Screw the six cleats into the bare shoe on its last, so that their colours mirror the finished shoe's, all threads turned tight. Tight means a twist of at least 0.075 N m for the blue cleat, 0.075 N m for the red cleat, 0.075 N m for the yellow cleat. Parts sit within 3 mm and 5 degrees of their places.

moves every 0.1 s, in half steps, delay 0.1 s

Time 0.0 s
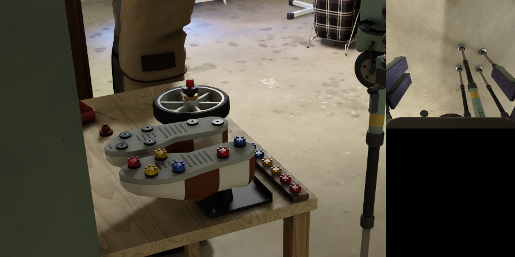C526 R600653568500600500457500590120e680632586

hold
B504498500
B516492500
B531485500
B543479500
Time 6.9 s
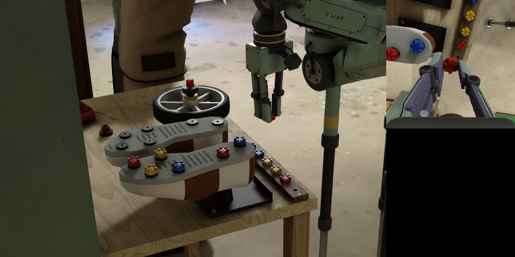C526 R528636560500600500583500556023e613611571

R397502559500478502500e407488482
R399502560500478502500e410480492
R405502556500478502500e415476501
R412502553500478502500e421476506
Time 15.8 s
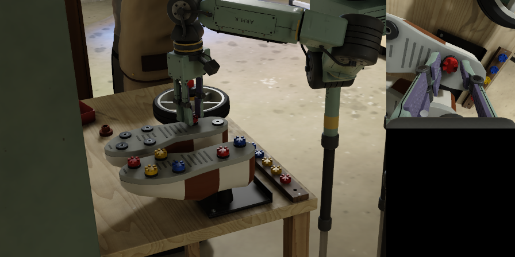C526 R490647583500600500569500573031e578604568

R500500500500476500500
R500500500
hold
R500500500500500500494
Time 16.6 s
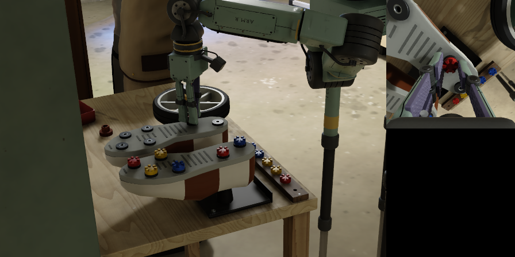C526 R490647583500600500550500587023e577604568

R500500500500588500500
R500500500500606500500
R500500500500610500500
R500500500500612500500
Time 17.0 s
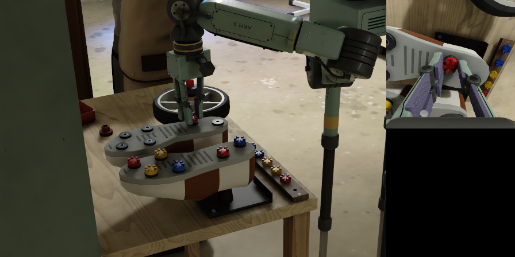C526 R490647583500600500590500544023e575611564

R500500500500614500500e493518493
R500500500500614500500e496508498
R500500500500610500500e502498500
R500500502500612500500e504492502
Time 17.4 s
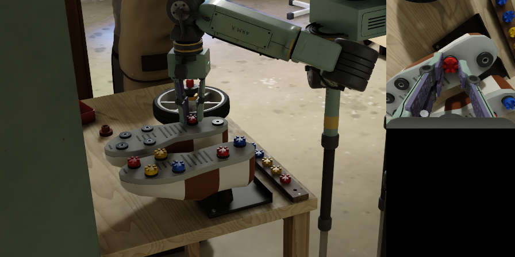C526 R490647583500600500594500466023e573616562

R500500502500610500500e502498500
R500500502500612500500e500500500
R500500502500614500500e498502500
R500500502500612500500e500496502
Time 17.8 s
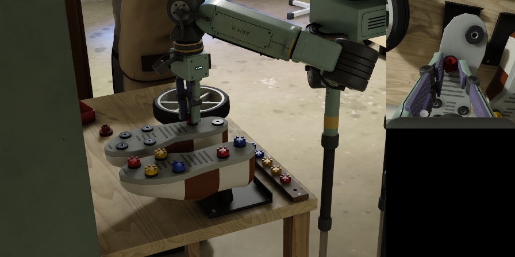C526 R490647583500600500540500408023e573616562

R500500502500612500500e498502500
R500500502500614500500e500500500
R500500502500612500500e496502500
R502500502500614500500e500500500
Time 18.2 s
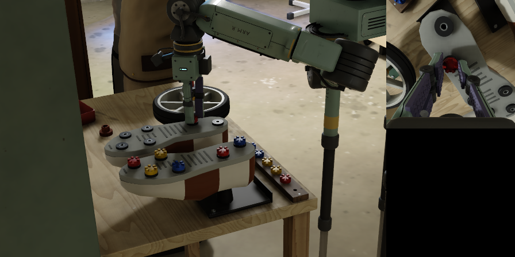C526 R490647583500600500461500408023e573616562

R502500502500614500500e498502500
R502500502500612500500e504492502
R502500502500612500500e500500500
R502500500498614500500e502494502
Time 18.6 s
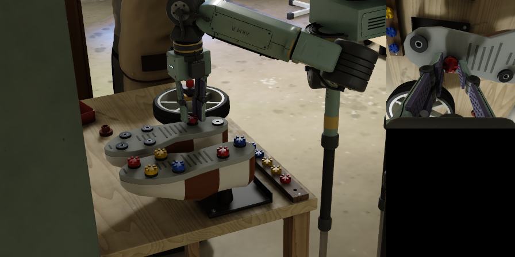C526 R490647583500600500406500465023e573616562

R502500500500614500500e496506498
R502500500500614500500e500498500
R500500500500612500500e494504499
R500500500500612500500e500496502
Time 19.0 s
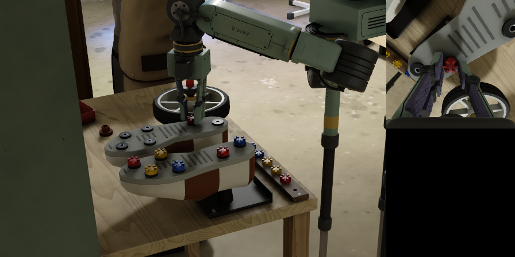C526 R490647583500600500411500545023e573616562

R500500500500612500500e496508498
R500500500498610500500
R500500500500600500500e496508498
R500500500500582500510e504494502
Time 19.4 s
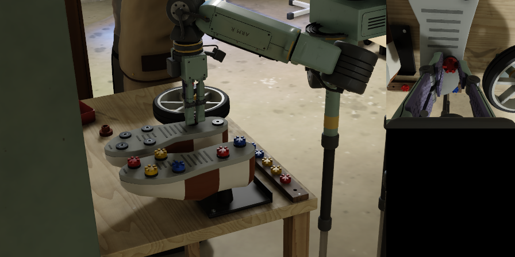C526 R490648583500600500470500595023e572618562

R500500500500546500508
R500500500500508500500
R500500500500468500500
R500500500500436500500
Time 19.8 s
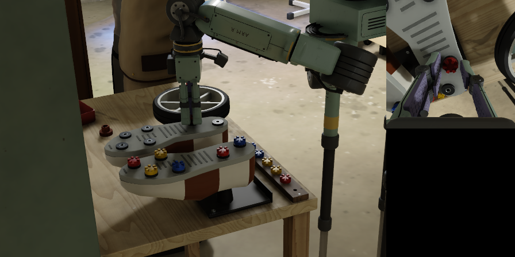C526 R490648583500600500506500600031e573617562

R500500500500412500500
R500500500500398500500e518458516
R500500500500392500500
R500500500500390500500e513470513
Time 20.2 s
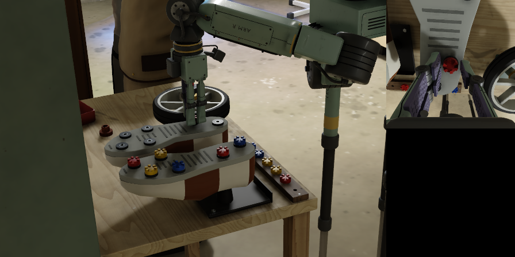C526 R490648583500600500451500587031e575611564

R500500500500404500500e506490505
R500500500500418500488
R500500500500450500500
R502500500500478500500
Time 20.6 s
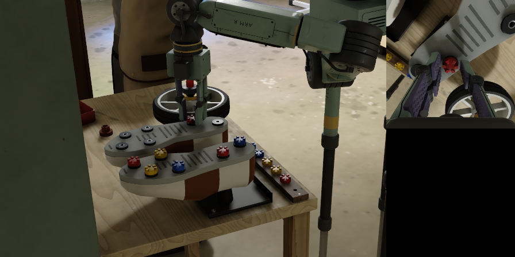C526 R490648583500600500406500535030e577607566

R500500500
hold
R500500500500500500494
hold
